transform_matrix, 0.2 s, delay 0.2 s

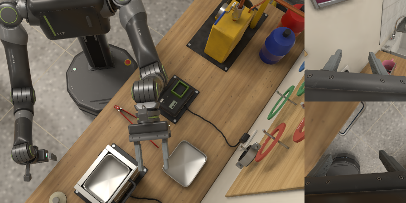R 641 -235 9, 0 0 -100, 0 -100 0, 110. L 792 242 523, 97 -3 -26, -9 -97 -24, 63. Camera 897 224 1418, -31 4 -95, 14 99 0
right matrix: 1.000 0.000 -0.002 0.641 0.000 -1.000 -0.002 -0.235 -0.002 0.002 -1.000 0.009; gripper: 0.110
left matrix: 0.244 -0.092 0.965 0.792 -0.256 -0.966 -0.027 0.242 0.935 -0.240 -0.259 0.523; gripper: 0.063

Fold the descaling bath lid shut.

left matrix: 0.342 -0.358 0.869 0.820 -0.334 -0.911 -0.243 0.197 0.878 -0.207 -0.431 0.472; gripper: 0.053
